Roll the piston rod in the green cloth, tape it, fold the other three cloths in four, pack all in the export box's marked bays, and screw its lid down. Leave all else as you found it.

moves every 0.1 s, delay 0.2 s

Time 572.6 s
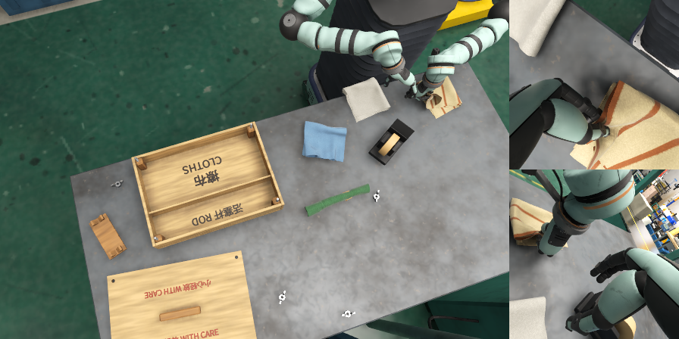C572 R616768409500600500589500455060t513503605i518576605m504576605e532743450 L656800421567573511570432523000t513469605i519460605m503460605e700747465

L500498501500500500500
L500498501
hold
hold
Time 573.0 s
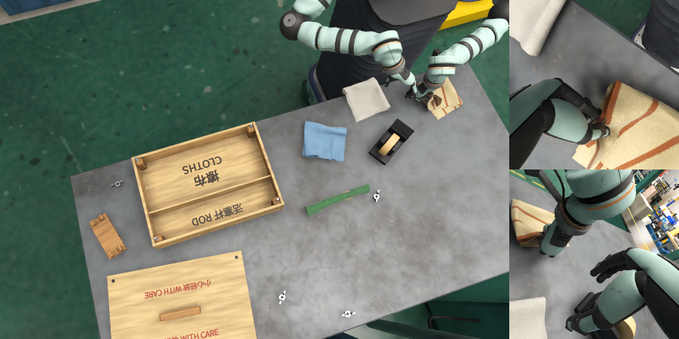C572 R616768409500600500589500455060t513503605i518576605m504576605e532743450 L656800421567573511570432523000t513469605i519460605m503460605e700746465

L501499501500502499500
L501499501500505499500
L500499501500507499500
L500499501500509498500
L500499500500510497500
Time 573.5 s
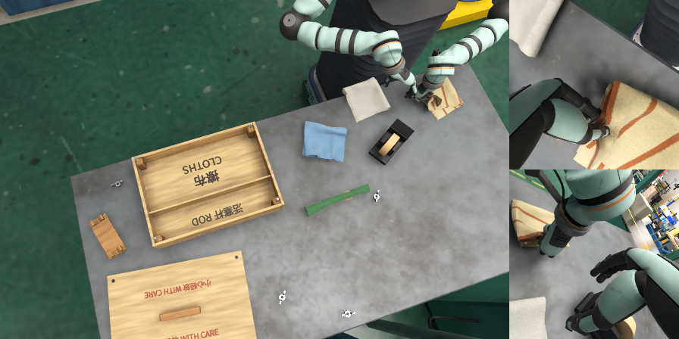C572 R616768409500600500589500455060t513503605i518576605m504576605e532743450 L656800421569572507570432519000t513469605i519460605m503460605e700746465

L500499500500510497500
L500499501500510498500
L500499501500510498500
L500499501500507498500
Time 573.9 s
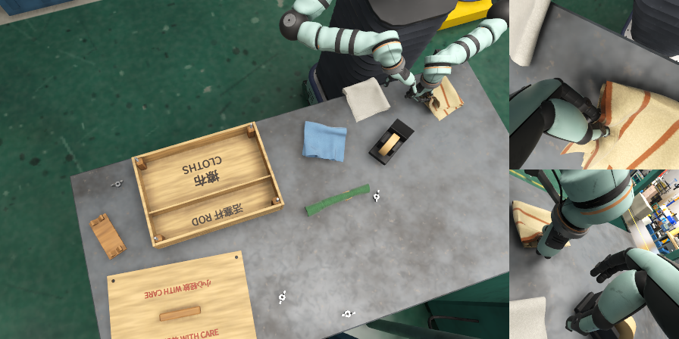C572 R616768409500600500589500455060t513503605i518576605m504576605e532743450 L656800420572570497570429509000t513469605i519460605m503460605e699746465

L500499501500504499500
L500499501500502500500
hold
hold
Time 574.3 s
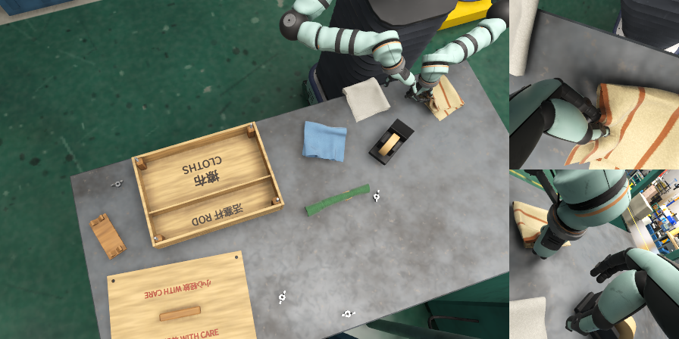C572 R616768409500600500589500455060t513503605i518576605m504576605e532743450 L656800419573568490569427502000t513469605i519460605m503460605e698746465

L500497501500499501500t502481493
L499496501500499502500t501491496i498502498m501497500
L499495501500499502500t500509500i500486502m500484502
L499495500500498502500t500522500i501473501m499470502
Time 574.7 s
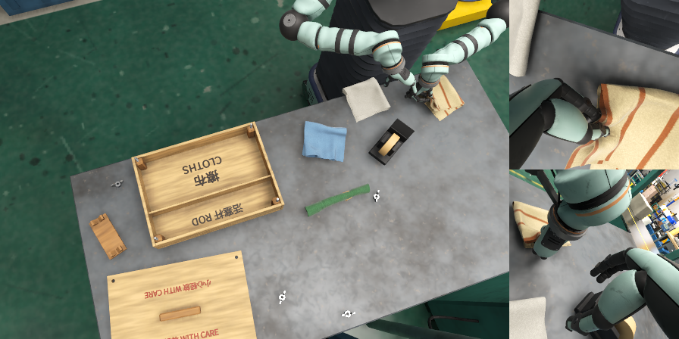C572 R616768409500600500589500455060t513503605i518576605m504576605e532743450 L656800419572569491570428502000t513468605i519459605m503459605e698746465

L499495500500498503500t501526500i500472500m501474500
L499495501500499503500t500519500i498480499m501484499
L499495501500499502500t500508499m501494498
L499495501500498502500
